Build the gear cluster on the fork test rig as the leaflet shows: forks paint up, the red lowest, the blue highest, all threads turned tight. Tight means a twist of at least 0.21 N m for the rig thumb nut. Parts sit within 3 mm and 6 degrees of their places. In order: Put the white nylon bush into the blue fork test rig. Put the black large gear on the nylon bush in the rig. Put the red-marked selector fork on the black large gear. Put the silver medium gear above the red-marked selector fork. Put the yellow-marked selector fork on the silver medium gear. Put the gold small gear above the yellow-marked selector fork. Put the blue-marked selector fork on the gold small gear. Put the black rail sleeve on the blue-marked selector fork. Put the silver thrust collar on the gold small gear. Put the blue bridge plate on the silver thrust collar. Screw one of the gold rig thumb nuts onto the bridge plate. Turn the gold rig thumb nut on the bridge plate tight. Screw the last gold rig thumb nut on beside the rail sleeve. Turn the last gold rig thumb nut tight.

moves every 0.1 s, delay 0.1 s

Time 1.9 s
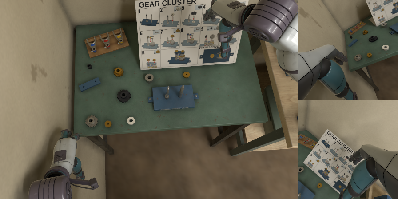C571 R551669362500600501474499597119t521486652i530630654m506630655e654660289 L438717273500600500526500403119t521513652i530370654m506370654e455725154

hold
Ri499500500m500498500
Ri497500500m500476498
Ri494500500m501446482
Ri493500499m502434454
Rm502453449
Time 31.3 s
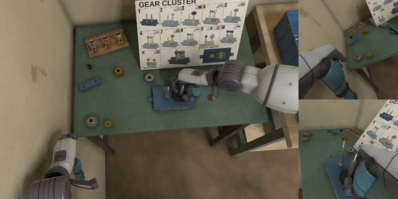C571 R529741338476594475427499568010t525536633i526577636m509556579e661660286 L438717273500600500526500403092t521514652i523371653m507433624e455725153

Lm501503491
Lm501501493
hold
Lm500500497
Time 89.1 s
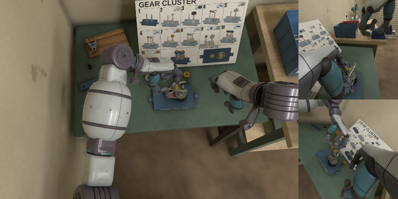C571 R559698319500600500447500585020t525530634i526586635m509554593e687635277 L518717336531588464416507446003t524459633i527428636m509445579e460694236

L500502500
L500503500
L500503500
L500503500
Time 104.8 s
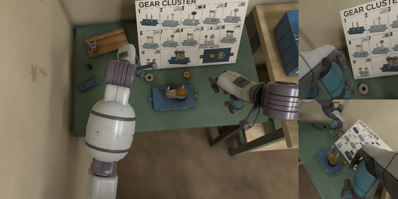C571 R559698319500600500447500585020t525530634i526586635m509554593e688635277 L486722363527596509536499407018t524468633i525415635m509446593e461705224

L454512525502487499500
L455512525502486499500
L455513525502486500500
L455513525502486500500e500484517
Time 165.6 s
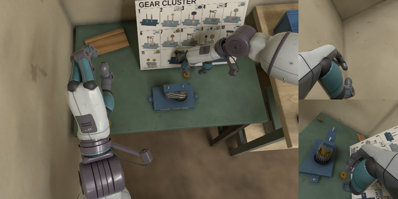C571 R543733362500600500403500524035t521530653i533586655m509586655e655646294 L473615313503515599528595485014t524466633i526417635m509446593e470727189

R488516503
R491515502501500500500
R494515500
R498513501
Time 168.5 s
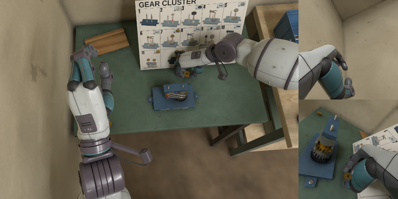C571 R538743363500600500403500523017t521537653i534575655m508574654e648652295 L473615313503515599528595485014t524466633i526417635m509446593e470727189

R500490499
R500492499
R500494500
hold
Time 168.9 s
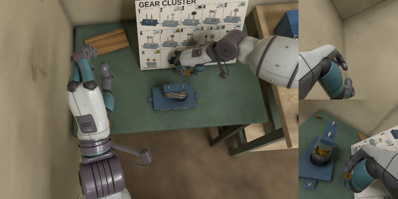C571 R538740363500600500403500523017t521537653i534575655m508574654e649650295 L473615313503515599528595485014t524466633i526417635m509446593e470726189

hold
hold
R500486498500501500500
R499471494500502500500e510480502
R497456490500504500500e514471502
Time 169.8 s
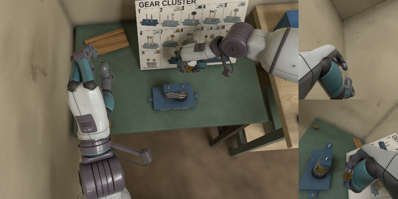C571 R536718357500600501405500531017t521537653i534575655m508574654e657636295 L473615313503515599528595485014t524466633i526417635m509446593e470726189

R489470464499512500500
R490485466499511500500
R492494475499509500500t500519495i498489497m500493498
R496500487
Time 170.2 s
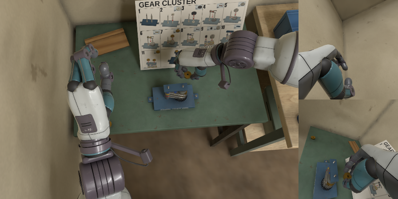C571 R532706343500600501411499546017t521537653i534575655m508574654e661628294 L473616313503515599528595485014t524466633i526417635m509446593e470726189

hold
R500500500
hold
R499500499
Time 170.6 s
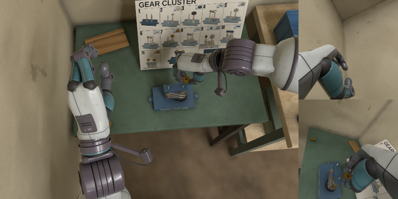C571 R531706340500600500413500549017t520537653i534575655m508575655e662628294 L473616313503515599528595485014t524466633i526417635m509446593e470726189

R498503497
R497507495
R496510493
R496510493
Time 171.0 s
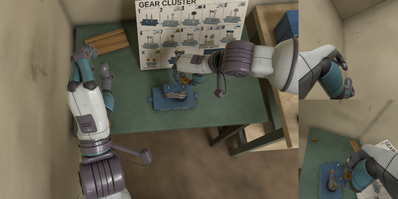C571 R530707339500600500413500549017t520537653i534575655m508575655e661629294 L473616313503515599528595485014t524466633i526417635m509446593e470726189

R498509495
R499507498
R500505501
hold
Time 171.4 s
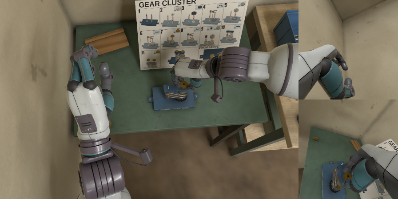C571 R529711337500600500413500549017t520537653i534575655m508575655e660631294 L473616313503515599528595485014t524466633i526417635m509446593e470726189

R499501500
R499501499e498497502
R500501499
R501501499
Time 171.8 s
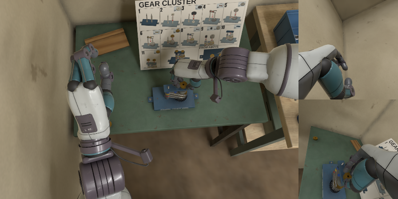C571 R529711337500600500413500549017t520537653i534575655m508575655e660631294 L473616313503515599528595485014t524466633i526417635m509446593e470727189

R501500500
R501500501
R501501501
R500502500
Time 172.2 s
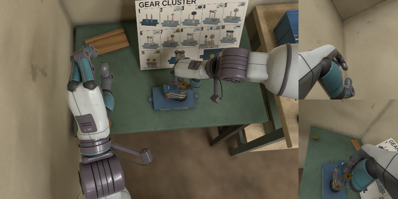C571 R529712337500600500413500549017t520538653i534575655m508575655e660630294 L473616313503515599528595485014t524466633i526417635m509446593e470727189

hold
hold
Rt502518495i498489496m500491496
hold
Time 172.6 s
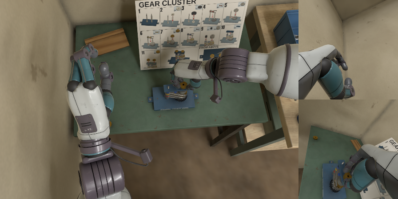C571 R529712337500600500413500549016t520538653i534574655m508575655e660631294 L473616313503515599528595485014t524466633i526417635m509446593e470727189

hold
hold
R500501500
R500502499
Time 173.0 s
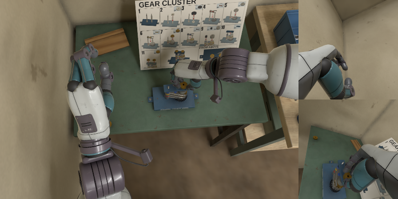C571 R529712337500600500413500549016t521538654i534574655m508575655e660631294 L473616313503515599528595485014t524466633i526417635m509446593e470727189

R500503499500500499500
R499502499500503499500
R499502498500516499500e501524496
R500502498500530500500e500543493
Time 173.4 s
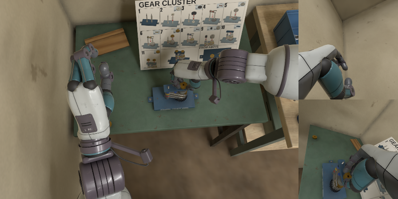C571 R529713337501600500415501552016t521537654i534573655m508574654e660631295 L473616313503515599528595485014t524466633i526417635m509446593e470727189

R501502498501540500500
R500502498501543499500
R500502499501544499500
R500502498501543499500
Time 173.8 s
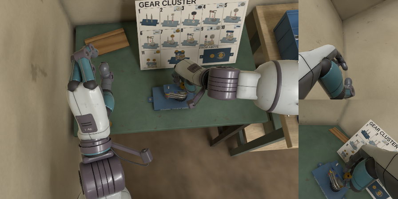C571 R529713337500600500456500590016t520538653i534574655m508575655e657645293 L473616313503515599528595485014t524466633i526417635m509446593e470727189

R500502498501530499500
hold
R500502498500503499500
Re497496502
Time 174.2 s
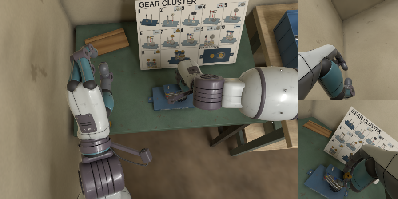C571 R529713337499600501488499599016t520538653i535574655m508575655e648651295 L473616313503515599528595485014t524466633i526417635m509446593e470727189

hold
hold
Rt502514496i497490497m500492497
R501503499t501506499i499496499m500497499
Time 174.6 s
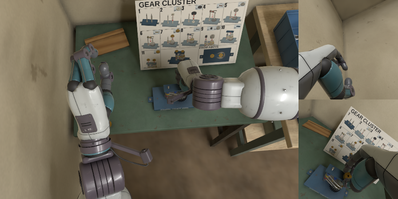C571 R529713337500600501489499599016t520538653i535574655m508575655e648649295 L473616313503515599528595485014t524466633i526417635m509446593e470727189

Rt500499500i501500500m500501500
R500503501i500501500
R500503507m500501500
R498501513t500499500i499501500m500501500
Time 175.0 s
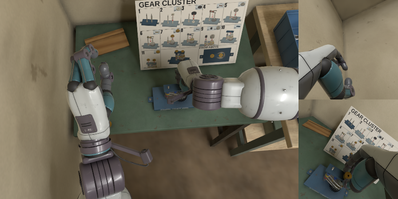C571 R529713337500600500489500599020t520536654i535576655m508577655e648650295 L473616313503515599528595485014t524466633i526417635m509446593e470727189

R491499514t500499500i500502500m500502500
R485500514t501501499i500507500m500506500
R486501518t502502498i500510500m500508500
R492501523t503504498i499509500m500508500
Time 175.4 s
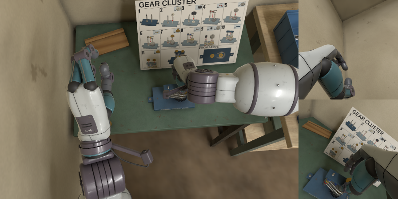C571 R525713342500600500489500599037t520523655i534580655m508581655e644650296 L474615312503515599528595485014t524466633i526417635m509446593e470727189

R505500524t501507498
R517500520t498507498e511494498
R525500508t496506498m501501500e520494496
R527500495t493502499
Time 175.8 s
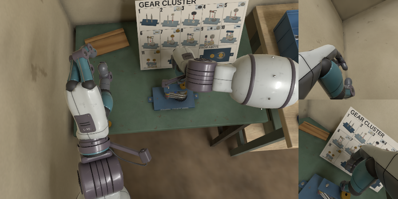C571 R527713350500600500489500599036t526531652i533587655m508587655e643649297 L473616313503515599528595485014t524466633i526417635m509446593e470727189

R518502482t495498500
R504501477t496495501
R491500480t499496502
R482501487t501495502
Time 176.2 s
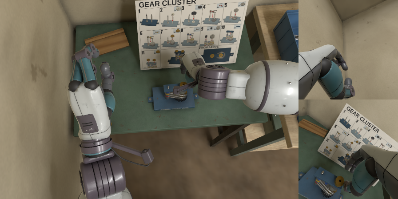C571 R533713343500600501489499599035t517532651i533587655m509588655e650649295 L474615313503515599528595485014t524466633i526417635m509446593e470727189

R478500496t505496502
R478500504t507499501e478498507
R484500514t508504500
R492500522t506507500
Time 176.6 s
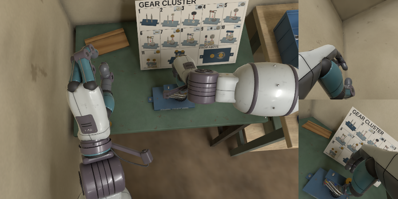C571 R525713342500600500489500599046t520521654i533587655m509588655e644650296 L473615313503515599528595485014t524466633i526417635m509446593e470727189

R504500524t503509499
R516500520t500509499
R524500508500500500500t497507499
R527500496t494502499
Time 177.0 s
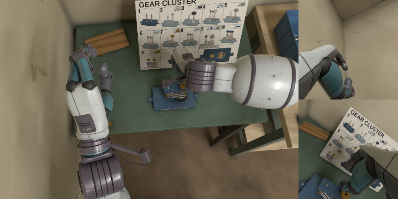C571 R527713350500600500489500599036t528531653i533587655m509588655e643649297 L473616313503515599528595485014t524466633i526417635m509446593e470727189

R517500484t493498500e519497495
R505501477t494493501
R491501479t496491501
R483501485t499490501
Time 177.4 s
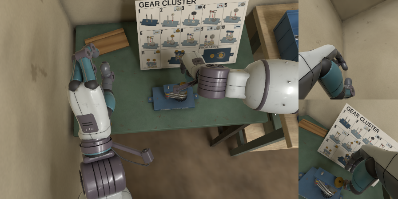C571 R533713344500600500489500599032t518535652i533587655m509588655e650649295 L474615313503515599528595485014t524466633i526417635m509446593e470727189

R478500495t503492501
R478500504t506497501
R483500514t508502501
R491499521t507506500e488495504
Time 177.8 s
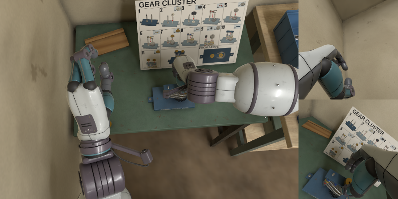C571 R525714342500600500489500599047t518520654i533587655m509588655e644650296 L473615313503515599528595485014t524466633i526417635m509446593e470727189

R504499524t504509500
R516499521t500510499
R525501508t497509499
R527501496t492504499
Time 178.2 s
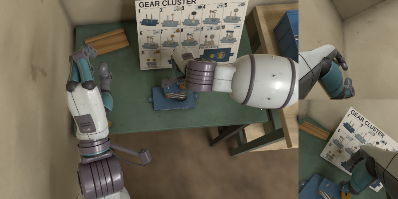C571 R527713350500600500489500599037t529530653i533587655m509588655e642649297 L473616313503515599528595485014t524466633i526417635m509446593e470726189

R518500484t492499500
R505501477t493494501e509500498
R491500479t496492501
R482500485t499491501
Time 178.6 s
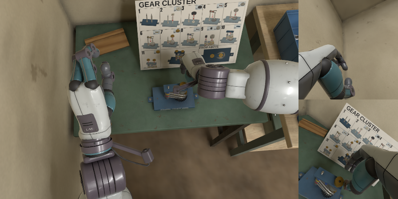C571 R533713343500600500489500599032t518535652i533587655m509588655e650649295 L474616313503515599528595485014t524466633i526417635m509446593e470727189

R478500495t503492501
R478500504t507497501
R484500514t508501501
R492499521t507506500
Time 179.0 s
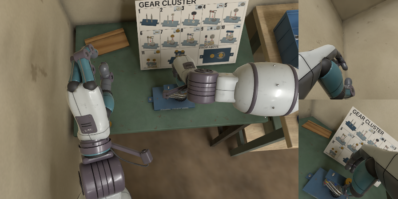C571 R525714342500600500489500599047t518520654i533587655m509588655e644650296 L473615313503515599528595485014t524466633i526417635m509446593e470727189

R504499524t504508500e500494501
R515500521t500510499e510493499
R524499510t497509499
R528500497t492507499
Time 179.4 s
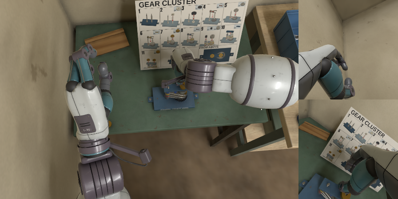C571 R526713349500600500489500599039t532528654i533587655m509588655e642649297 L473616313503515599528595485014t524466633i526417635m509446593e470727189

R520500484t490500500
R506501477t491495500
R491501478t494492501
R483501485t498491501
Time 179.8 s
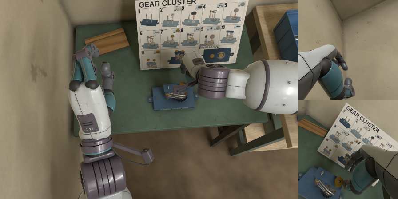C571 R533713343500600500489500599032t518535652i533587655m509588655e650649295 L474616313503515599528595485014t524466633i526417635m509446593e470727189

R486500492t502492501e489499504
R493500498t506496501
Rt507499501
Rt507502501
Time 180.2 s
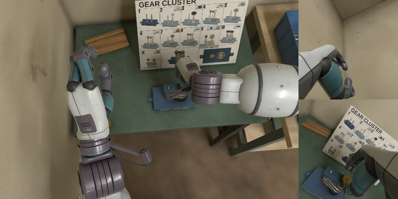C571 R529714340500600500489500599043t517524653i533587655m509588655e647650296 L473616313503515599528595485014t524466633i526417635m509446593e470727189

R498500501t505504500
R491500503t504505500
R485500507t502505499
R486500515t502506499
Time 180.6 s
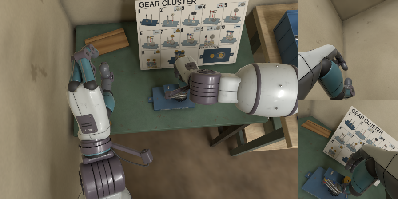C571 R527713341500600500489500599044t522523654i533587655m509588655e646650296 L474615313503515599528595485014t524466633i526417635m509446593e470727189

R492500521t501507499
R505500523t499508499
R517500518t498505499e511494498
R525500507t496504499
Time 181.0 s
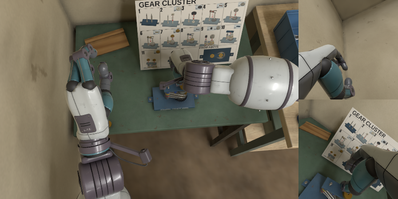C571 R525713348501600500489501599038t528529653i533587655m509588655e641650297 L473616313503515599528595485014t524466633i526417635m509446593e470727189

R527500496t491503499
R517502483t494499500
R504501478t495496501
R491499480t498495501
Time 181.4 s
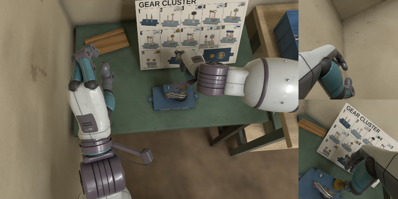C571 R534714345500600500489500599033t520534652i533587655m509588655e649649295 L474616313503515599528595485014t524466633i526417635m509446593e470727189

R483500486t500494501e487501504
R479501496t504495501e481500506
R478501504t508497501e479500506
R483500514t509502501e482500505
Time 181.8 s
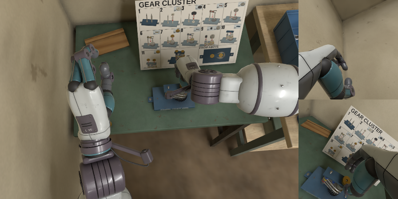C571 R528714341500600500489500599045t514522653i533587655m509588655e646650296 L474615313503515599528595485014t524466633i526417635m509446593e470727189

R491499521t509508500e488498504
R504500524t504510499
R516500520t500509499
R524500508t497506499
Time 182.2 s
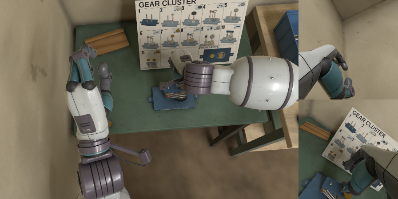C571 R525713348501600500489500599040t528527653i533587655m509588655e641649297 L473616313503515599528595485014t524466633i526417635m509446593e470727189

R527500496t493503500
R517501484t493499500
R505501477t494495501e508500497
R491500479t497493501e496499501
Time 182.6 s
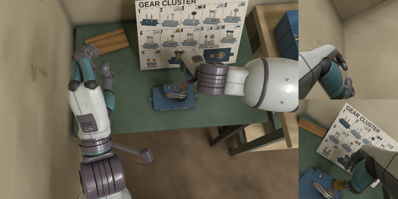C571 R534714346500600500489500599032t521535652i533587655m509588655e650649295 L474616313503515599528595485014t524466633i526417635m509446593e470727189

R483500485t500491501
R486501492t503493501
Rt507496501
Rt506500501
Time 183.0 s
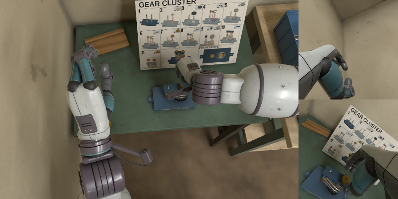C571 R529714340500600500489500599042t518525653i533587655m509588655e647650295 L473616313503515599528595485014t524466633i526417635m509446593e470727189

Rt505501500
R499500500t503503500i500497500m500498500
R499500497501500500500t502507499i500497499m500498499
R500500493502498500500t501512498i500495499m499496499
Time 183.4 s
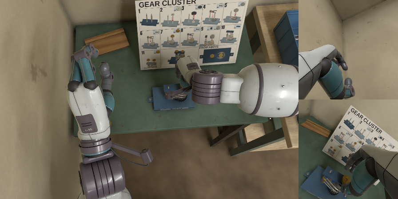C571 R529713340500600500489500599042t521524654i533586655m509587655e647650295 L474615313503515599528595485014t524466633i526417635m509446593e470726189

R501501491502486500500t502518497i499493498m499494498
R501501492502472501500t502518496i499493498m499493498e527491494
R502500496501465501500t501512497m500496498e531486493
R502499499500466501500t499494502i501506502m501504502e526486494
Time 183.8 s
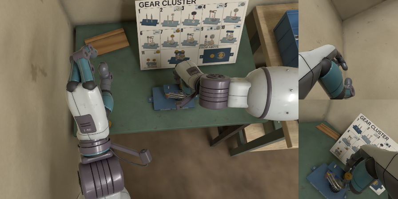C571 R529714337500600503463497593020t522538651i533578653m508580652e652648294 L473616313503515599528595485014t524466633i526417635m509446593e470727189

R500498502499478501500t498490502i501508502m501506502
Rt498489502m501505502
Rt500497500i500502500m500501500
R500500499500500501500t500501500i500499500
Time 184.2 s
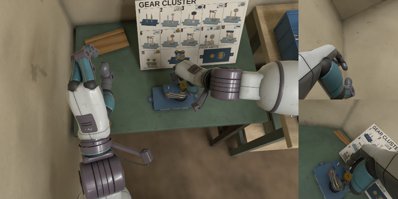C571 R529713337499600503441497580036t521529653i534586655m509585654e659644293 L473616313503515599528595485014t524466633i526417635m509446593e470727189

Ri500499500
hold
hold
hold
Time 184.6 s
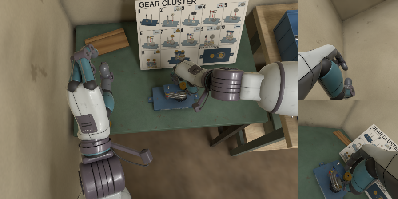C571 R529713337498600503441496580033t521531653i534585655m509585654e659645292 L474615313503515599528595485014t524466633i526417635m509446593e470727189

Rt500503500i500496500m500497500
Rt500505500i500495500m500496500
Ri500495500m500496500
Rt500504500i500495500m500496500
